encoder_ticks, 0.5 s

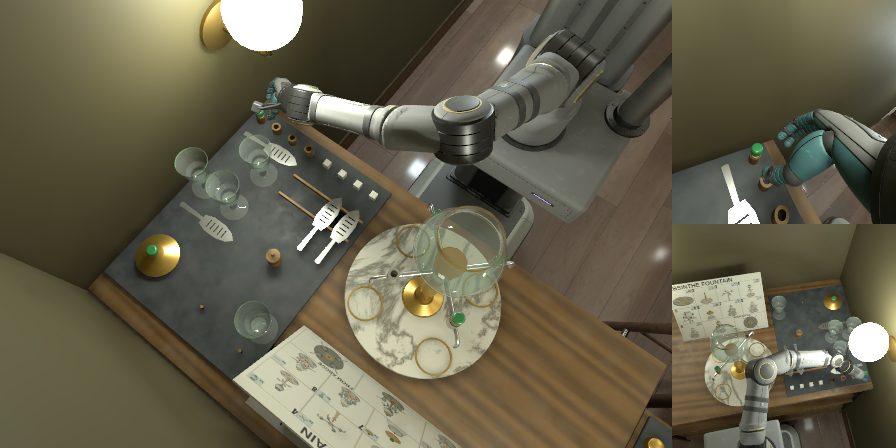R joints 9 74 -61 88 30 28 96, 317 -484 108, 26 -35 -90, -81 -58 -1, 40, tips 13 13 104, 20 66 105, 5 65 105. Torso joints 586. Base. Camera 728 11 1044, -27 -21 -94, -60 80 0
2147,2887,1357,3053,2389,2368,3138,40,13,13,104,20,66,105,5,65,105,586,0,0,2048

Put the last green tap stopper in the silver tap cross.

2165,2961,1330,2996,2412,2388,3234,40,13,13,104,20,66,105,5,65,105,586,0,0,2048
